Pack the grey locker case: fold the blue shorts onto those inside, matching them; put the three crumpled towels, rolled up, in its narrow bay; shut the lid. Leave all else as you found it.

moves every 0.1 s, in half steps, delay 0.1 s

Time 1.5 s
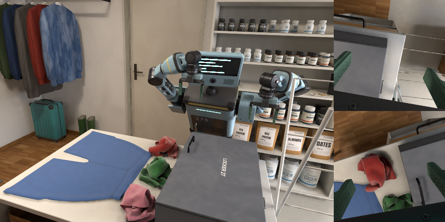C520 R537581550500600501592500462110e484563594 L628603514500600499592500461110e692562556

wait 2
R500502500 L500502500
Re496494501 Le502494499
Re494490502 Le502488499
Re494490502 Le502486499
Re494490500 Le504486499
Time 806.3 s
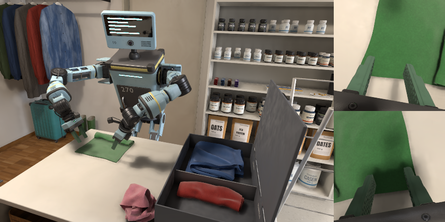C520 R386644525547588492469508405044e329570597 L434644509458588522532492594045e519562532

L500500500
hold
hold
hold
R498506492 L498508492
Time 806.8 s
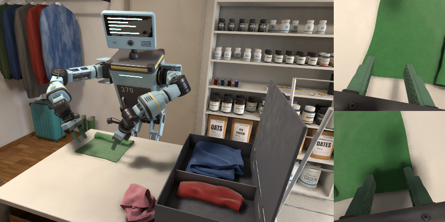C520 R385644525547588492469508405044e329570596 L434644509458588522532492594045e518562532

R495516485501500502500 L495516485499500498500
R494522481501500504500 L494524481
R494524481 L494526481497500499500
R495526485501500502500 L496528482497500497500
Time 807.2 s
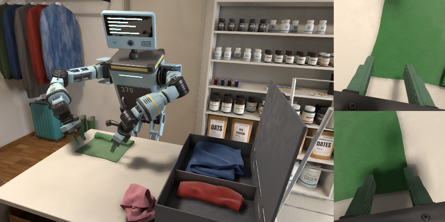C520 R385647522545589492468508405044e332572594 L433647506459589522532492594045e515565531

R494526487501502504500 L496528487e477514499
R495528491 L497530490
R498528494 L498530494
R499528498 L499530498
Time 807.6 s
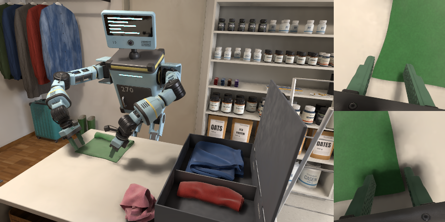C520 R383653519544590492468508406044e335576592 L432653503460589520532493594045e511569531

R499522498 L499524498
L500514500
R500504500
L500500500
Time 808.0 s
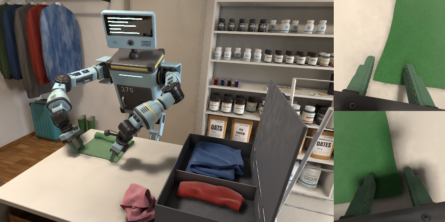C520 R383657519544590492468508406044e336579591 L432659503460589521532492594045e510573531

hold
hold
R500502500 L498502501
R502504499
L498504501
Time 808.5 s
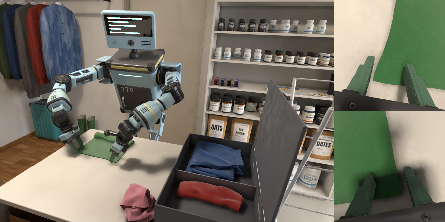C520 R383658519544590492468508406044e336579591 L432659503460589520532493594045e510573531

R502502499
R502504499
R502504499500500500493 L498502501500500500493
R503504501 L499502503
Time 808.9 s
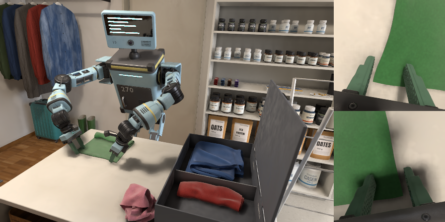C520 R384658519544590492468508406044e336579591 L432659503460589520532493595044e509573531

R503504503500500500492 L501502504500500500494
R504504507 L504500505
R502502508500498500494 L502502506500500500494
R502504508 L500504506
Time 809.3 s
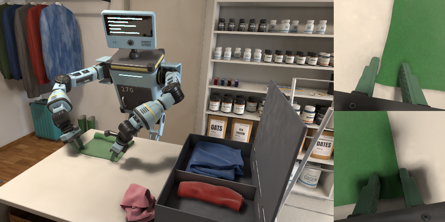C520 R384658520544590492468508406026e336579591 L432660504460589520532493595026e510573531

R502504506500500500494 L500506506499500498493
R502504506 L500506506
R502504506500500500494 L499504504500500500494
R502504508 L502504506
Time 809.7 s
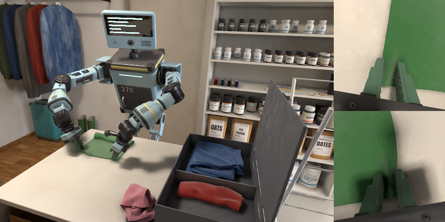C520 R385658521544590492468508406014e335579592 L432660505461590520532493594013e510573531

R502506506501500502495 L502506506500500500496
R502504506 L502506508
R501504504 L502506506502500499495
R502504506 L502504508
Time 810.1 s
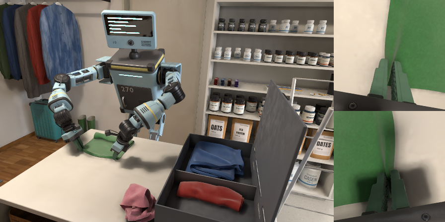C520 R385658522543590492468507406007e335579592 L432660506460590520532493595005e511572531

R502504506
R502504506500500500495
L501504504
R498506501
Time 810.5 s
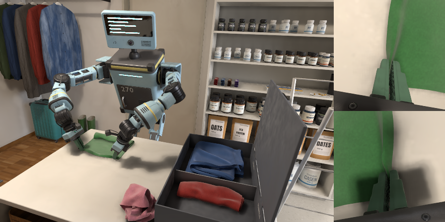C520 R385658523543590492468507406004e334578593 L433660507460590520532493595004e511572531

hold
hold
R498504501502500499500 L503502503
R499500503 L504498505
R501486504 L504486505
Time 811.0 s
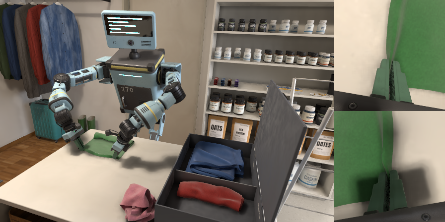C520 R385658523544590493468508406004e334578593 L433660507460590520532492595004e512572531

R502470508499500498500 L502470508
R504454513499500496500 L502456514501500502500
R504446520499502496500 L504452520
R506444525496502495500 L505450522501502502500
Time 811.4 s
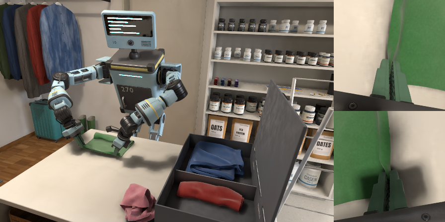C520 R386652524545589493468508406004e331575595 L433654509460589521532492595004e515568531

R509446527496500495500 L508452525499502504500
R510448530496500495500e473466528 L509454529e532462508
R514450535494502496500e473466532 L511456532497502505500e530458509
R516452541492502494500e469470540 L511458541497502505500
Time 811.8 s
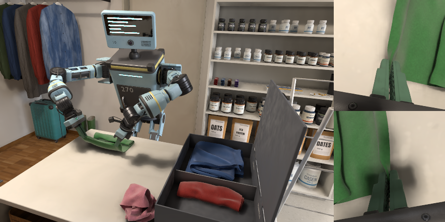C520 R388640530548587490468507406004e325568601 L435643514458589520532494594004e521560532

R516454549492500494500e471472541 L515460546495502504500
R518460555492500496500 L518466549495500504500
R523464556492502496500 L517470551496502506500
R523478556491502497500 L519482553494502506500
